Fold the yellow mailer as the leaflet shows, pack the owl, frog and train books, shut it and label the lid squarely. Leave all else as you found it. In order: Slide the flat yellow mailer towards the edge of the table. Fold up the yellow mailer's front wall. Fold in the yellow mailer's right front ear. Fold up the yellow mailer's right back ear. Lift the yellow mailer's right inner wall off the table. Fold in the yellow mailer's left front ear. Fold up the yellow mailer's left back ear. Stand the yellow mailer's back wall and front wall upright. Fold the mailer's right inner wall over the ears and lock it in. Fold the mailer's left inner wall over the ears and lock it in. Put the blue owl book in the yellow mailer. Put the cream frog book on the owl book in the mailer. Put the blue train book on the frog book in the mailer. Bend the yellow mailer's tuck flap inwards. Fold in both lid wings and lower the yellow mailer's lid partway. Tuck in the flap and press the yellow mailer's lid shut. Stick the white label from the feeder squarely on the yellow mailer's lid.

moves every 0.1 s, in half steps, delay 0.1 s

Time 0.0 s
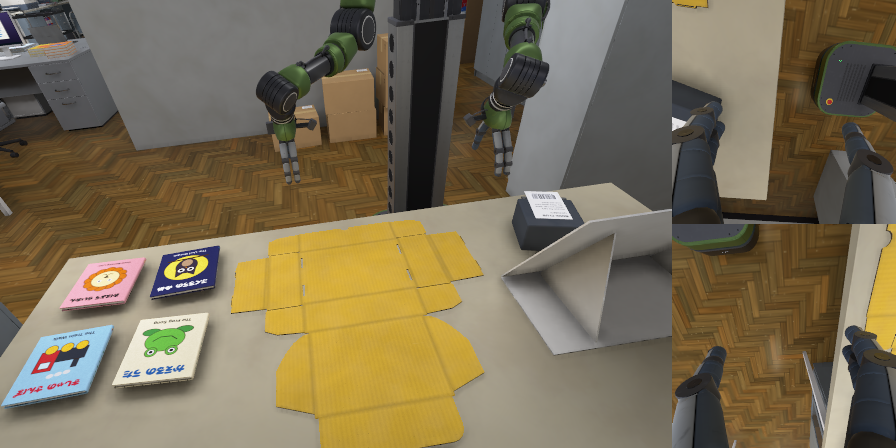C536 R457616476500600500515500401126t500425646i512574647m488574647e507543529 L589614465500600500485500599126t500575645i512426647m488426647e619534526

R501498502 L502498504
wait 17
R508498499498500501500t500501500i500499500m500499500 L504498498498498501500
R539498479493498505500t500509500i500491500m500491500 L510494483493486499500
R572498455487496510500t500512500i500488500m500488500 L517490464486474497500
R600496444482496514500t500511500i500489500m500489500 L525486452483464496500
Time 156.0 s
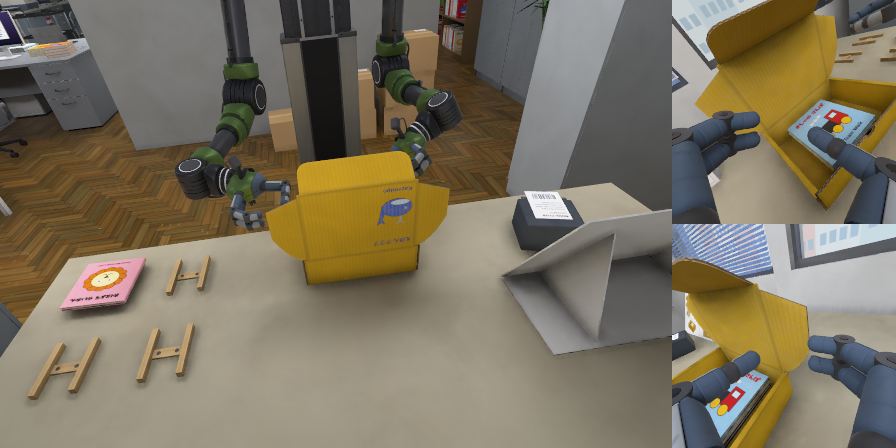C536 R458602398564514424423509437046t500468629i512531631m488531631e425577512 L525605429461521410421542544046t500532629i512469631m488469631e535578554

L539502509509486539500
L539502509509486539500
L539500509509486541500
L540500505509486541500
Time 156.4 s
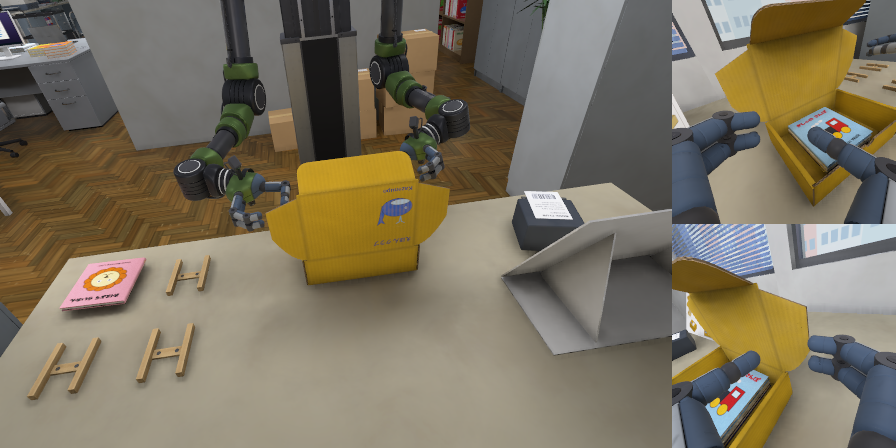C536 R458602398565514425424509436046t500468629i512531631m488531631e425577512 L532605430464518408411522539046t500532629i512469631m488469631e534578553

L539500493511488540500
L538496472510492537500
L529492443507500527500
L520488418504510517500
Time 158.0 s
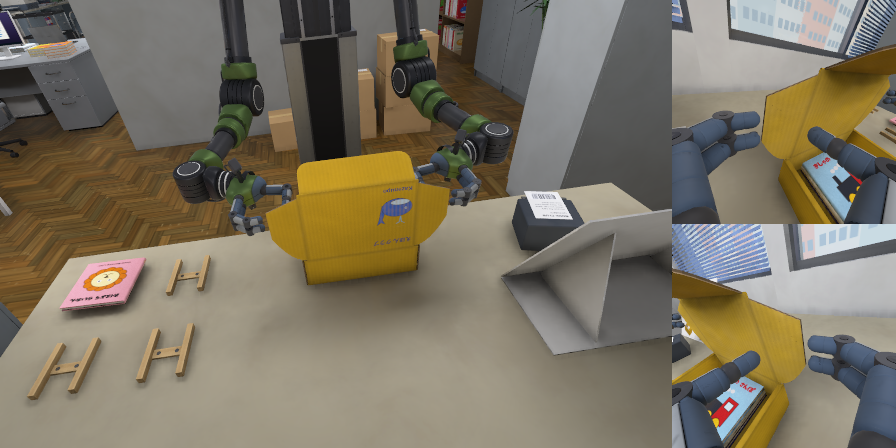C536 R460600389563514424423510437046t500468629i512531631m488531631e425575503 L542600398455514412411491544046t500532629i512469631m488469631e549575517

R528496469500506500500 L482496462500494498500
R541496495500512502500 L459496485500488496500
R553496514500518504500 L445496502500482496500
R552494518500522504500 L443496505500478496500
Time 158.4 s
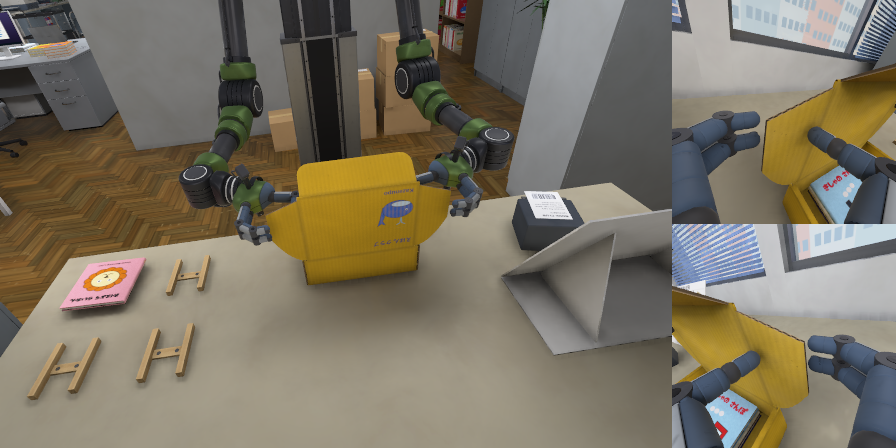C536 R467600385559515420419509442046t500468629i512531631m488531631e427575504 L537600393461515409408492539046t500532629i512469631m488469631e547575517

R538496517499530506500 L459496507500472496500
R521498513499538506500 L477498507501464494500
R509498513497542506500 L491498511501458492500
R504496515497542506500 L492496513499456492500
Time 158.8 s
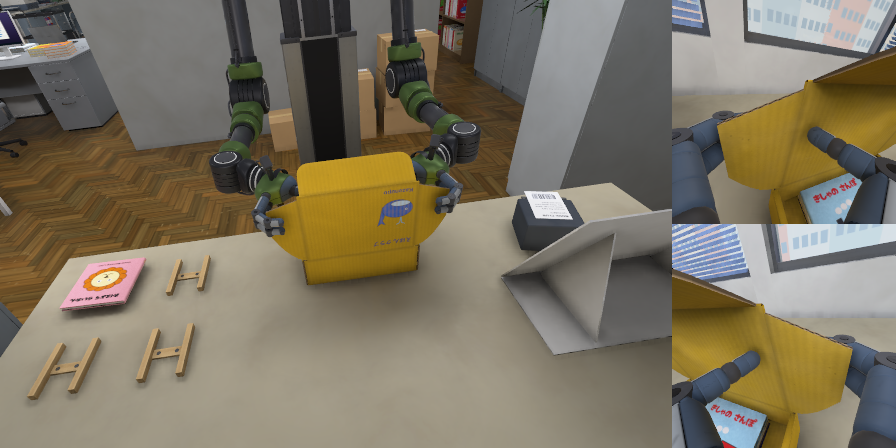C536 R471600387540517410408505461047t500468629i512531631m488534631e429578516 L532600393481517403402495519047t500532629i512469631m488467631e542578528

R504496517499544508500m500497500 L492496515499456492500
R504494517499544508500m500496499 L492494515499456492500m500503500
R506496515499542508500 L490496513501458492500
R508496515499540508500m500496499 L488496513501460492500
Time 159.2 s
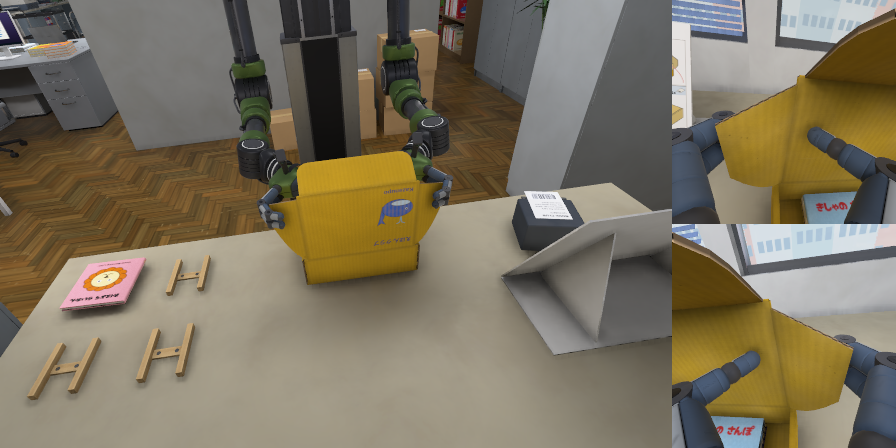C536 R471600389514518403401501486047t500468629i512532631m488532631e430579525 L531600396508518402400500492047t500532629i512468631m488468631e539579537

R512496514499538508500i500499499 L485496510501462494500t500501501
R516496514497534506500t500500501m500497500 L483496510501466494500m500503499
R521494511498522504500m500497500 L479494506498476496500
R521494509 L477494503498490498500i500501499
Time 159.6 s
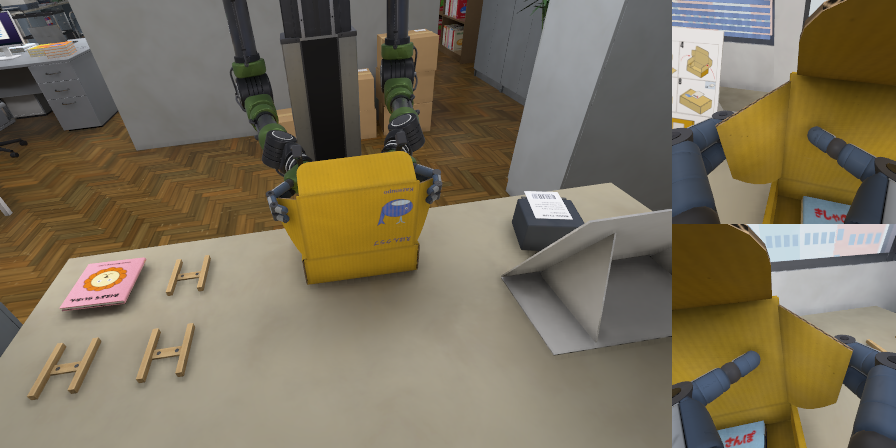C536 R473600391493517402400497506047t500468630i512531630m488532631e429579527 L529599397528517406404503472047t500532630i512468631m488468631e538579540

R516498514500492500500m500496499 L479500510500508500500
R513502524500478496500 L482502520500522504500m500504499
R511502529501468494500m500495499 L483502526499532506500
R511498529501464494500i500498500m500495498 L483498526499536506500i500502500
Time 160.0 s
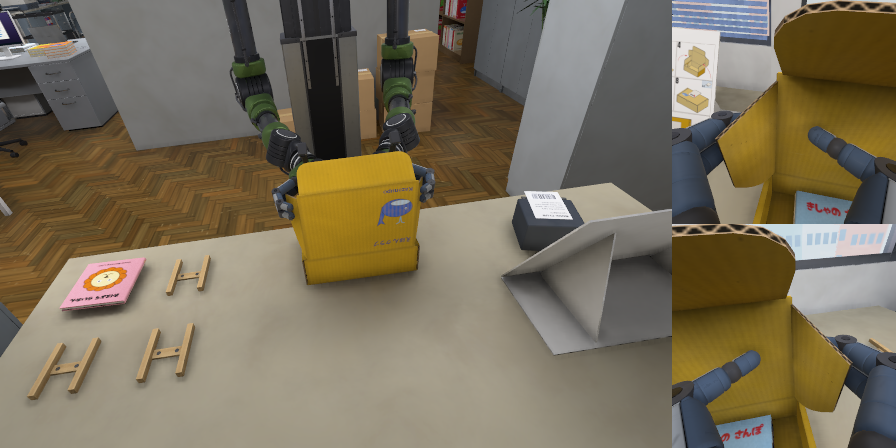C536 R476600394503517402400499497047t500468630i512532630m488533631e429579530 L526600400519518403402501481048t500533630i512468630m488467631e538579543

R509496525501462494500 L485496522499538506500m500505499
R508494521499462494500m500494498 L490496519499538506500t500500499m500505498
R504496515499474494500i500498500 L492496513500526504500m500505498
L495496507500514502500m500505498
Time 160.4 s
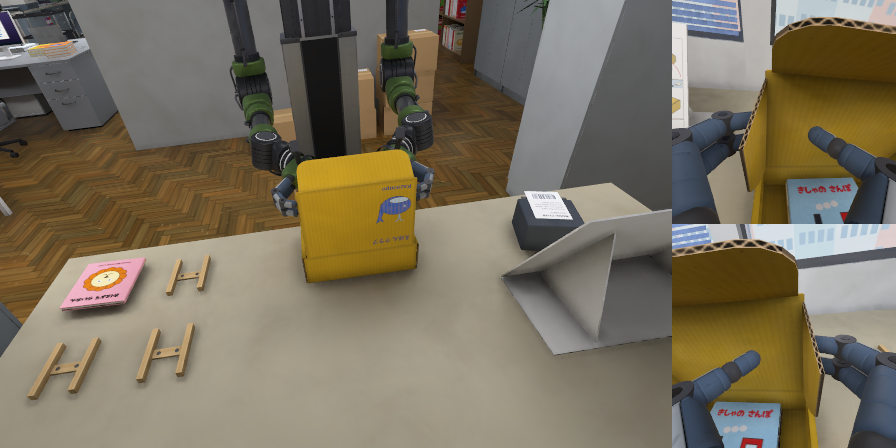C536 R477599398524517404403503476046t500468630i512532630m488531631e428579531 L524599403498518402400498502047t500533629i512468631m488468631e538579543

Ri500498500m500495498 Li500503499
R502496502500498500500i500498500
Lm500505499
R502498502 Li500502500
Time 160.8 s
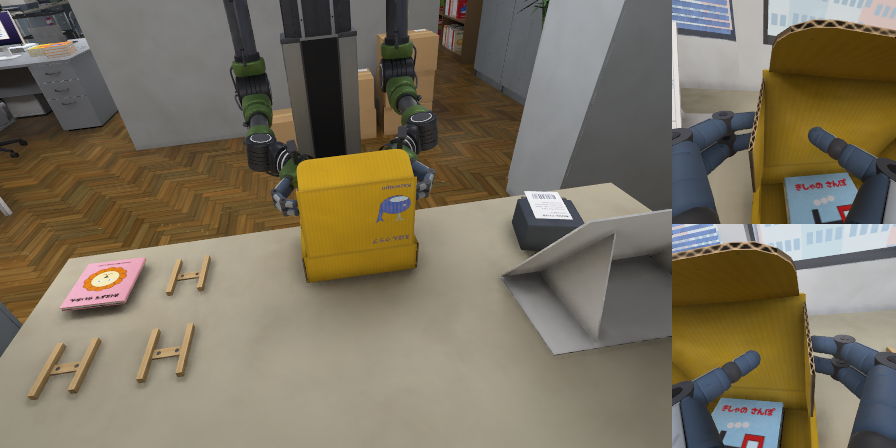C536 R477599398526517405403503475046t500468630i512531630m488531630e428579531 L523599403496518402400498504047t500533629i512469630m488469630e538579543

Rt500505499i500499500m500498499 Lt500496500i500501500m500502499
Ri500499500m500499500 Lt500495500i500500501m500500501
Rt500505499i500500501m500500501 Lm500499500
Rt500505500i500500501 Lt500495500
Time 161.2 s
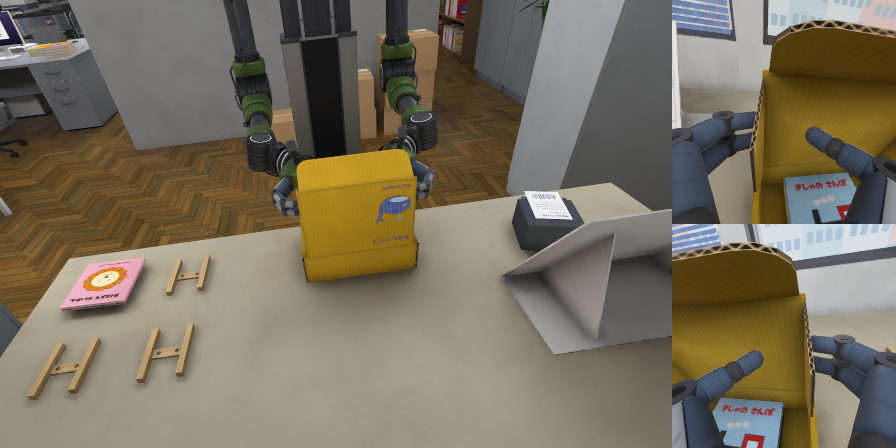C536 R477599398526517405403503474042t500472629i512531631m488532631e428579531 L523599403496518402400498504044t500529629i512468631m488468631e538579543

Rt500505501i500499500m500499500 Lt500495501i500500499
Ri500501500m500500499 Li500500499
Rt500505500m500500499 Lt500495500
Rt500505500 Lt500495500i500501500
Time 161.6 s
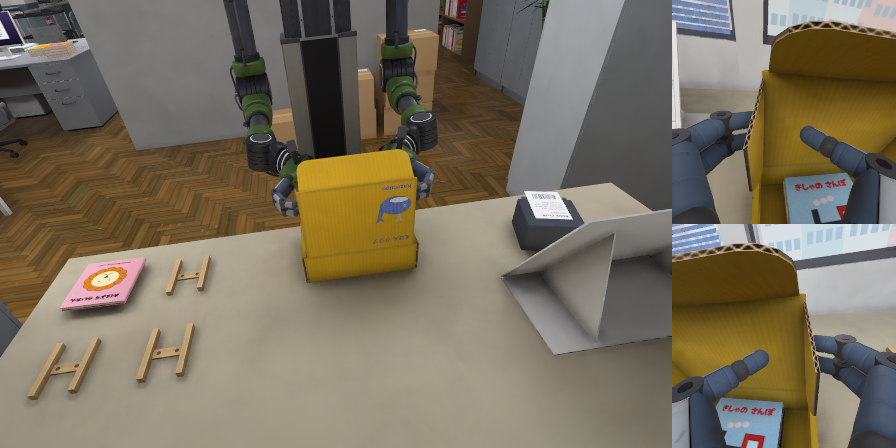C536 R477599398526517405403503474039t500477630i512533632m488533631e428579531 L523599403496518402400498504041t500524630i512467631m488466631e538579543

Rt500506500m500499500 Lt500494500
Rt500505500i500499500 Lt500495500
Rt500505500 Lt500495500
Rt500505500 Lt500495500
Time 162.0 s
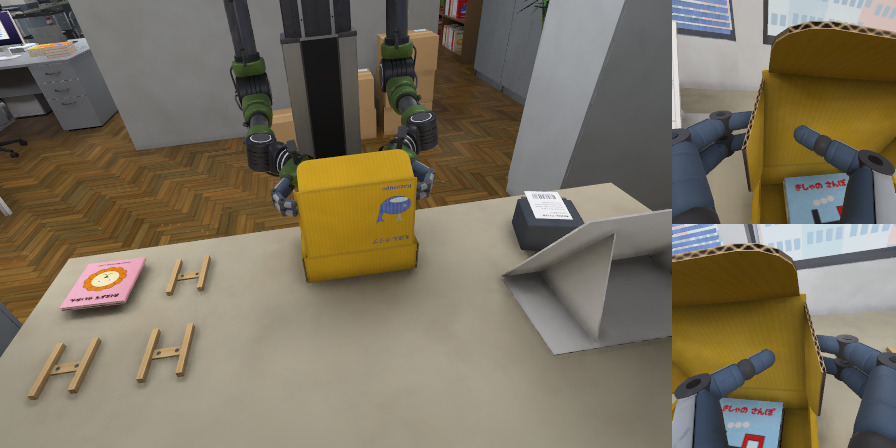C536 R477599398526517405403503474033t500484630i512534632m488535631e428579531 L523599403496518402400498504034t500517630i512466631m488466631e538579543

Rt500505500 Lt500495500m500502500
Rt500505500 Lt500495500
Rt500505500 Lt500495500
Rt500505500 Lt500495500
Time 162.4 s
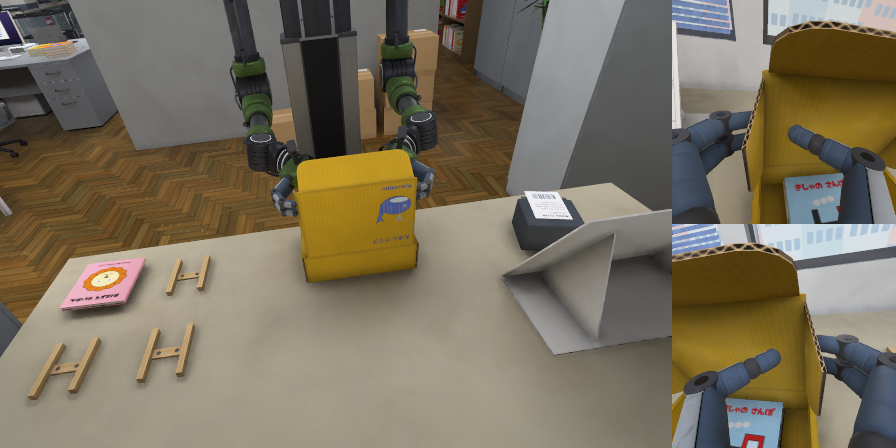C536 R477599398526517405403503474027t500490630i512534632m488535631e428579531 L523599403496518402400498504028t500511630i512466631m488466631e538579543

Rt500505500 Lt500495500
Rt500501498i500497499m500496499 Lt500499499i500502500
Rt500502497i500494499m500494499 Lt500498498i500505499m500505499
Rt500504495i500492498m500491498 Lt500496496i500507498m500507498
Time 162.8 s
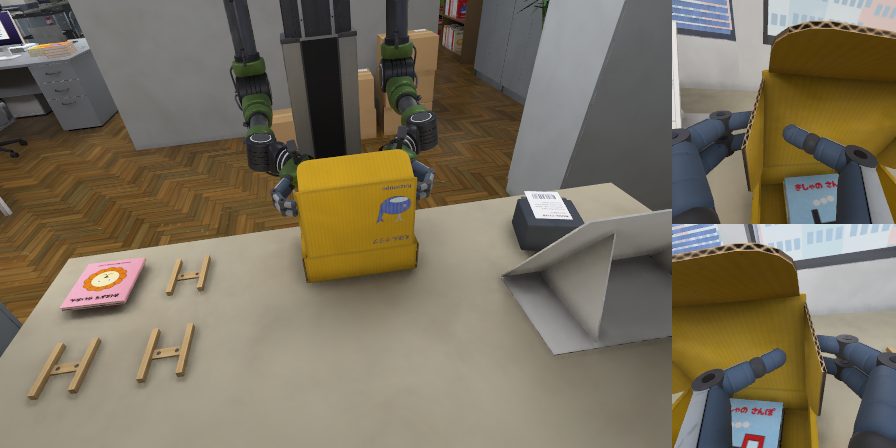C536 R477599398526517405403503475023t500493628i512533631m488534631e428579531 L523599403496518402400498504024t500508629i512467631m488466631e538579543

Rt500505496i500492498 Lt500494496i500508498m500509498
Ri500493497m500493497 Li500507498
Rt500504499i500494498m500493498 Lt500496498i500507498m500507498
Ri500494498m500494498 Lt500497499i500507498m500507498
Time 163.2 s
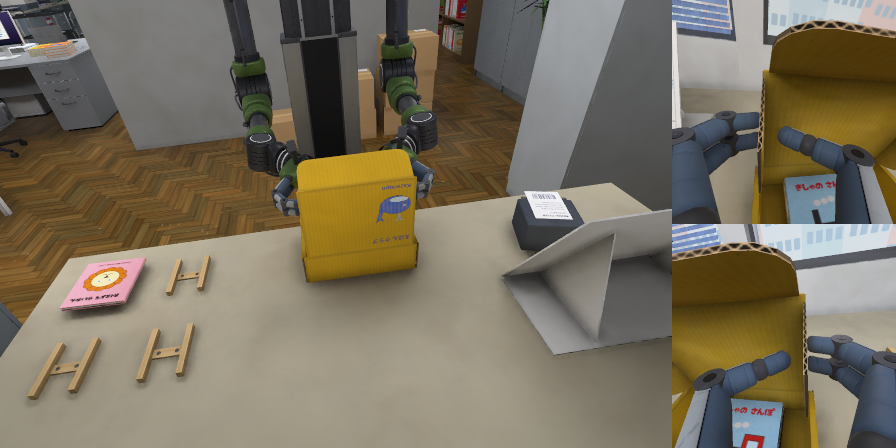C536 R477599398526517405403503475013t500498624i512528630m488528630e428579531 L523599403496518402400498504013t500502625i512472630m488472630e538579543

L498498502
Rt500502500i500495499m500495499 Lt500498500i500506499
Rt500502500i500495499m500495499 Lt500498500m500505499
Rt500502500i500495499m500495499 Lt500498500i500505499m500505499
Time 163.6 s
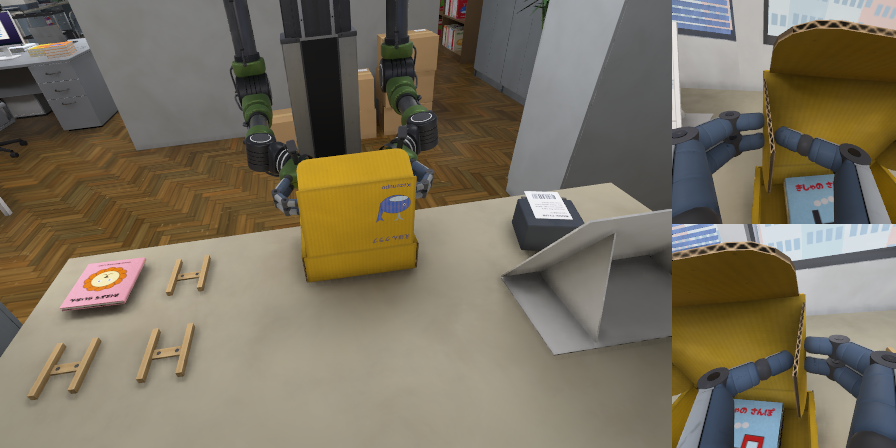C536 R477599398526517405403503475008t500501624i512526629m488526630e428579531 L523599403496518402400498504007t500499625i512475629m488475629e538579543

Rt500502500i500494499m500495499 Lt500498500i500506499m500505499
Rt500502500m500495499 Lt500498500m500505499
Ri500494499m500495499 Lt500498500i500506499
Rt500502500m500495498 Lt500498500m500505499
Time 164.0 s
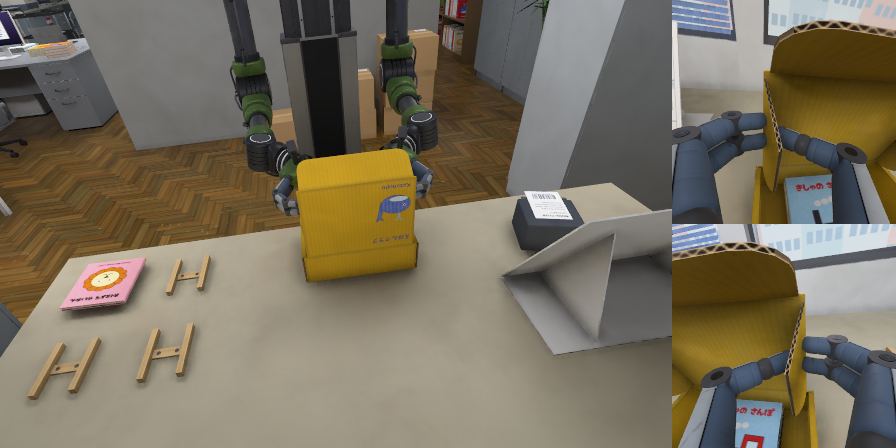C536 R477599398525517405403503475004t500503625i512525630m488524630e428579531 L523599403496518402400498504003t500497625i512476630m488477630e538579543

Ri500494498m500494498 Li500506498
Ri500493498 Lt500498499i500507498m500506498
Rt500502499
Rm500494498 Lt500498499
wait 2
R499500508500496500500 L499502508498504500500
R492504513 L502504516498506502500t500498499
R491508523i500493498 L501508524i500507498m500506498
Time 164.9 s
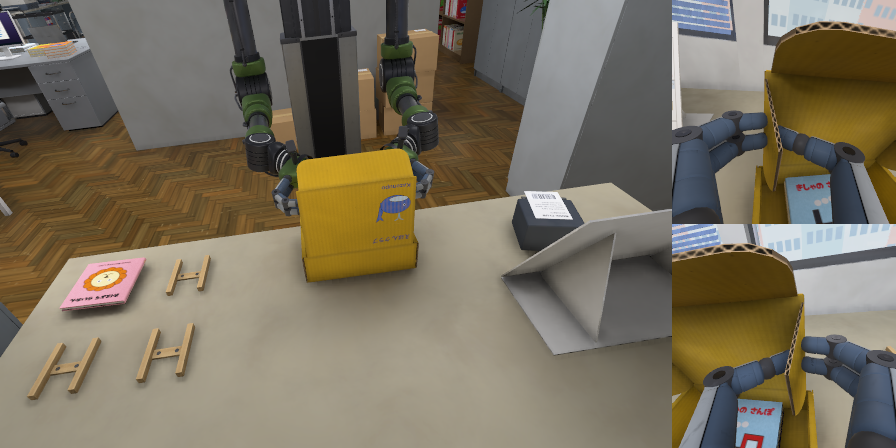C536 R476600399526517405404503474002t500504625i512524630m488523630e428579531 L524600404495517402400497505002t500496625i512477630m488477630e538579544

R495512530t500502499m500494498 L498512530500504500500t500498499
R496516534494498499500 L496516534496502500500m500506498
R498518536488498499500 L494520536488502499500
R498522536482498498500 L494524536482502498500t500497498
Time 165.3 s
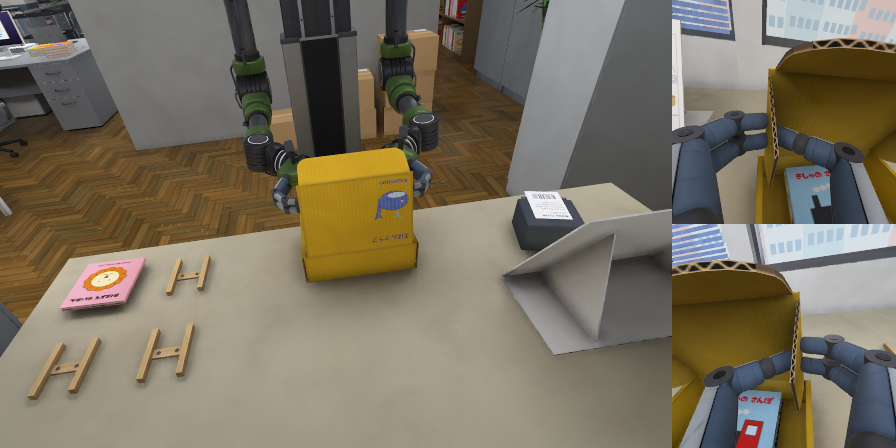C536 R475602404527514405404503473001t500504625i512522630m488522630e428578536 L524602410494514401400498506001t500496626i512478630m488478630e538578548

R500524536480500498500 L494526536480502498500
R500528536478500497500 L494528534480500498500
R500530534478498497500t500503498 L494530534478500497500
R498532532478498497500 L494532532478502497500
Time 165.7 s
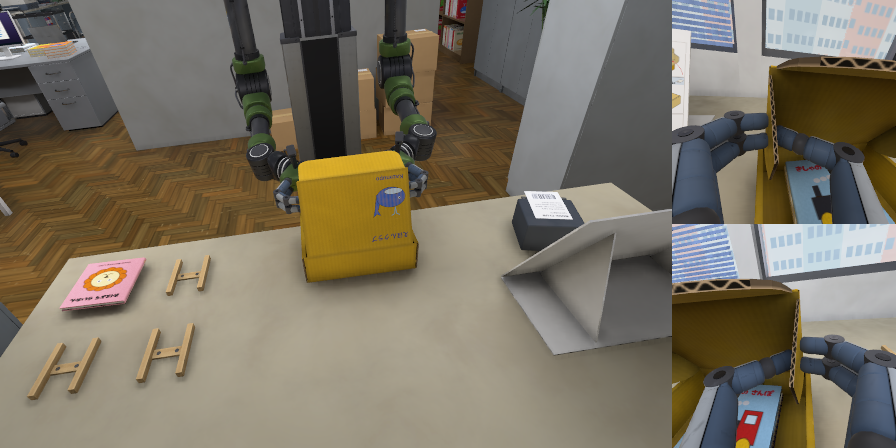C536 R475605410527502404404501473001t500504625i512523630m488522630e427578539 L523605415494503400400500506001t500496626i512478630m488478630e538578551

R499530528480500498500 L495530528478502497500
R500522518486500498500 L496522518
L495512507492500499500
Li500505499
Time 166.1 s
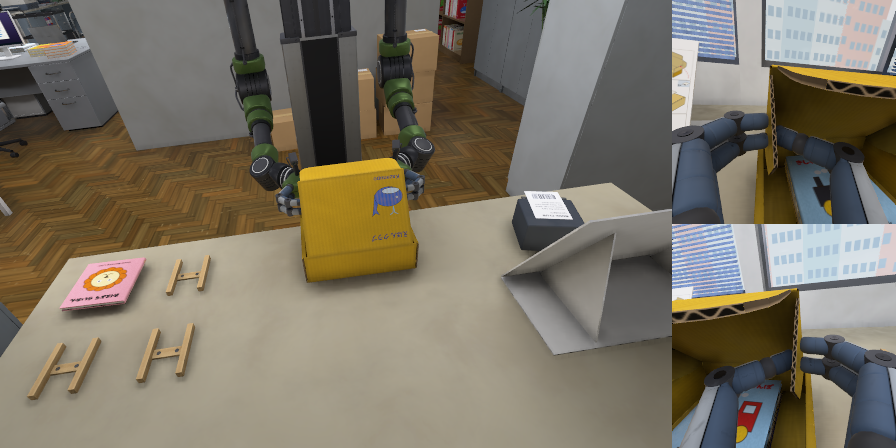C536 R474610414527492404404499473001t500504625i512523629m488522630e427578539 L523610419494492401400502506001t500496626i512478629m488479630e538578552

hold
Ri500495499 L498500500
Rt500502498i500496499m500496499
Rt500501500i500499500m500499500
Rt500499500i500501500m500501500
Rt500498500i500502500m500502500
Rt500496500i500503500m500503500
Rt500495500i500504500m500504500
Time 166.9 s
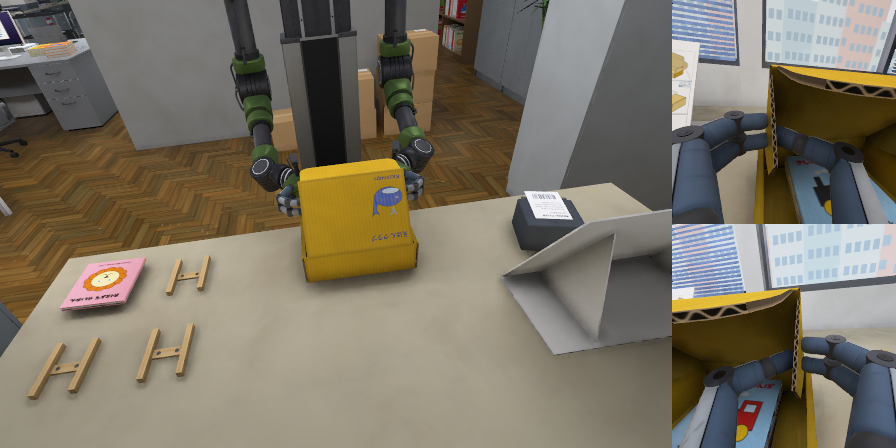C536 R475610414527492404404499473004t500503626i512525630m488524630e427578539 L523610419494491401400502506001t500496626i512478629m488479630e538578552

Rt500479502i500513508m500513506 Lt500497497
Rt500468505i500523518m500519516
Rt500463515i500529516m500528516
Rt500468517i500523509m500528510 Li500504500
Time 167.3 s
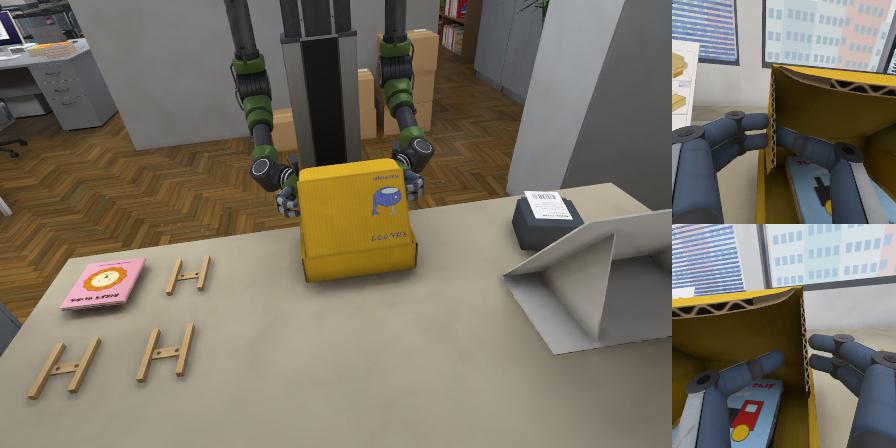C536 R475610414527492404404499473045t500480630i512542642m488540641e427578539 L523610419494491401400502506000t500496625i512479629m488479630e538578551

Rt500475513i500514501m500515502 L498500502
Rt500485506i500504500m500503500
R498498502i500498500m500496500
R495498507i500495500m500494500
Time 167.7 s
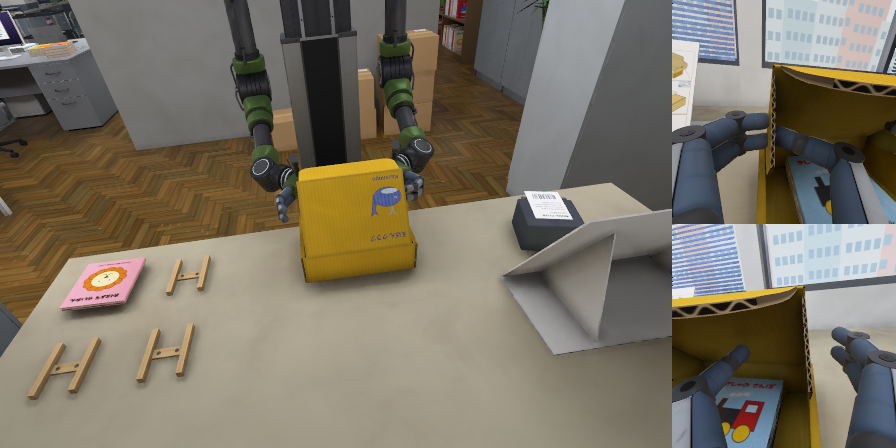C536 R475610414527492404404499473092t500450645i512560647m488559647e427578539 L523610419494491401400502506000t500496625i512479630m488479630e538578552

R492498517i500493500m500493500
R485496528502500500500t500499500i500493500m500494500
R479494540508500501500
R474490553514500502500
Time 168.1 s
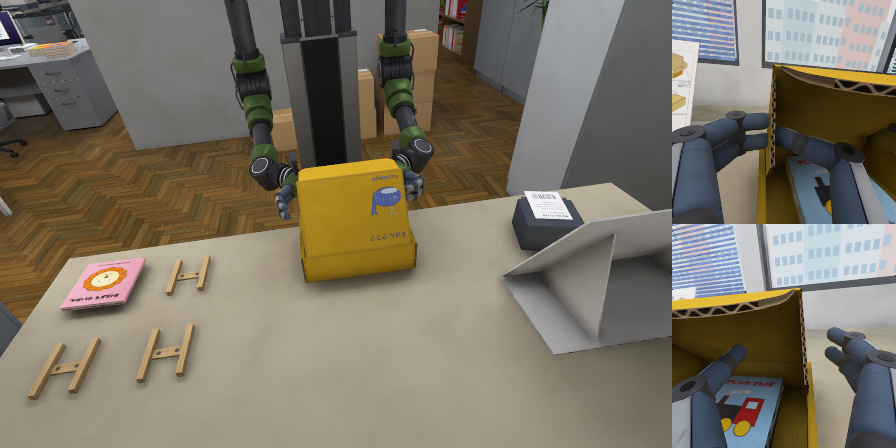C536 R473610417527493404404499473086t500449645i512552647m488552647e426577544 L523610419494491401400502506000t500496625i512479630m488479630e538578552

R470486563522500503500i500499500
R466480568528498505500
R466474566531496508500
R469470557533490512500
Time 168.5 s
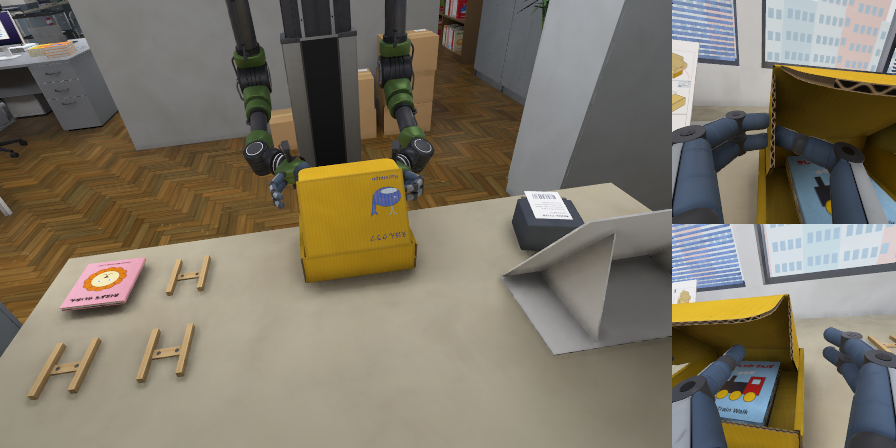C536 R468607428528507404404501472086t500448645i512551647m488551647e426574559 L523610419494491401400502506000t500496625i512479630m488479630e538578551

R475468543532486516500
R478470532534484518500
R481470526536484520500
R483470524536484520500
